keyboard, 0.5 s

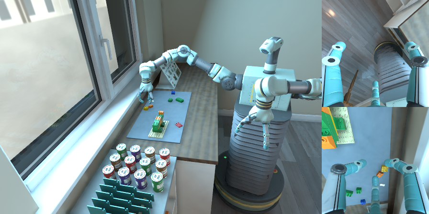R -149 696 1266, -7 100 3, -66 -6 75, 49, tips 0 -32 146, 29 16 147, -28 16 147. L 396 601 713, 0 100 0, -90 0 45, 142, tips 0 82 147, 71 -41 147, -71 -41 147. Base. Camera 841, -4 51 86, 100 7 0

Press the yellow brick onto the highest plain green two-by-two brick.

R> a16 f67 w64 i1 q15 j1
